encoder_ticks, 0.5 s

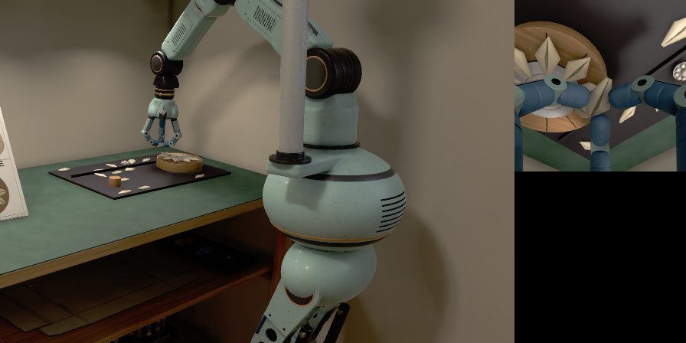R joints 3 51 83 0 40 -21, 587 -37 81, 4 0 -100, 96 29 3, 19, tips 0 -18 132, 14 8 132, -16 9 132. Torso joints 314. Base. Camera -804 1252 518, 60 -76 -25, -77 -63 9
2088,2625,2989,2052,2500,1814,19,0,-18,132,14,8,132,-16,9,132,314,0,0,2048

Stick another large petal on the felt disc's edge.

2155,2674,2918,2057,2513,1261,4,0,-16,131,12,6,131,-14,7,130,314,0,0,2048
